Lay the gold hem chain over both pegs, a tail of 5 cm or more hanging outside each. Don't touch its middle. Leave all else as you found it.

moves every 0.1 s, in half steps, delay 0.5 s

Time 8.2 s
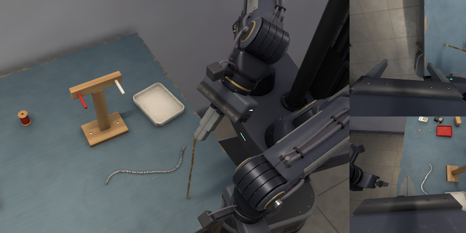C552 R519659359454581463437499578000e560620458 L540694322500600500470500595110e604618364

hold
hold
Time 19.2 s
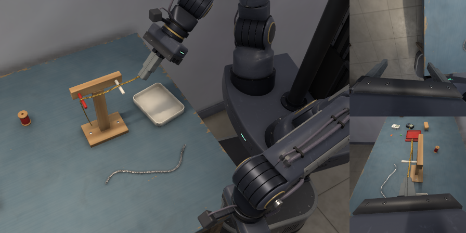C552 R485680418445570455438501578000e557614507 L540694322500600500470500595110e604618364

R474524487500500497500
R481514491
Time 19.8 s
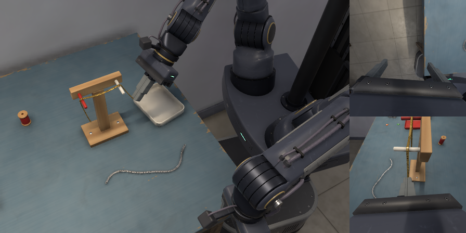C552 R479695414447573457438501578000e549615496 L540694322500600500470500595110e604618364

hold
hold
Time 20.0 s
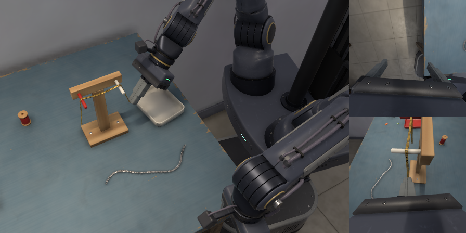C552 R478696414447573457438501578000e548615495 L540694322500600500470500595110e604618364

hold
R503498500
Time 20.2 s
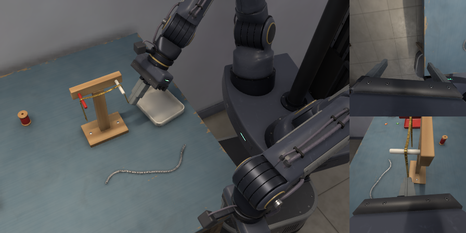C552 R477697414447573457438501578000e548615495 L540694322500600500470500595110e604618364

hold
hold
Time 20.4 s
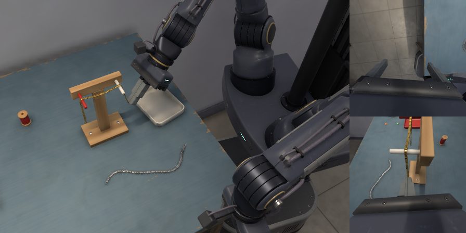C552 R477697413447573457438501578000e548615494 L540694322500600500470500595110e604618364

R501498502
hold
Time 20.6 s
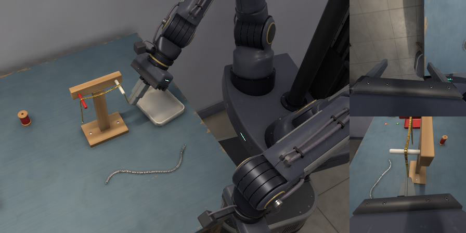C552 R477697413447573457438501578000e548615494 L540694322500600500470500595110e604618364

hold
hold
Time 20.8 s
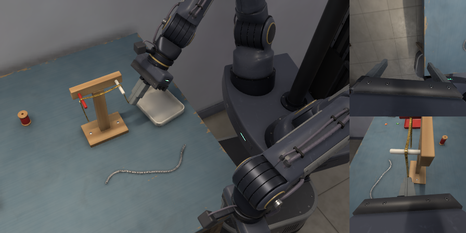C552 R477696413447573457438501578000e548615494 L540694322500600500470500595110e604618364

hold
hold
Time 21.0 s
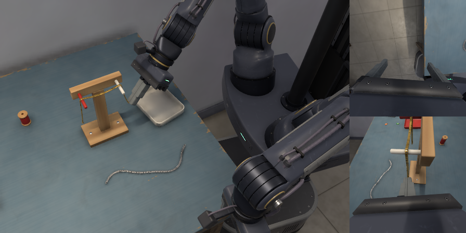C552 R477696413447573457438501578000e548615494 L540694322500600500470500595110e604618364

hold
hold
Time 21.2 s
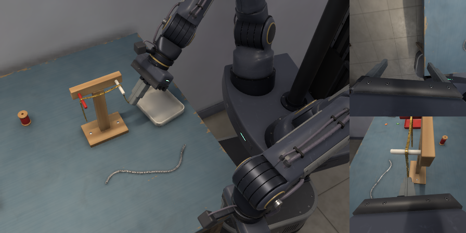C552 R477696413447573457438501578000e548615494 L540694322500600500470500595110e604618364

hold
hold
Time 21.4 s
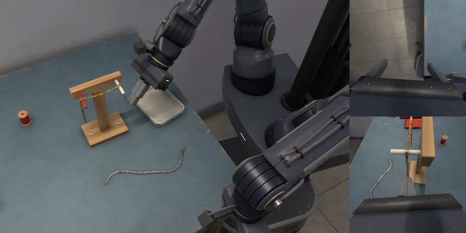C552 R477696413447573457438501578000e548615494 L540694322500600500470500595110e604618364

hold
hold
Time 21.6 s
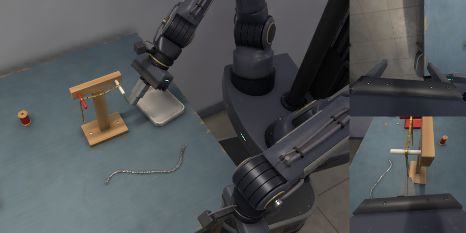C552 R477696413447573457438501578000e548615494 L540694322500600500470500595110e604618364

hold
hold
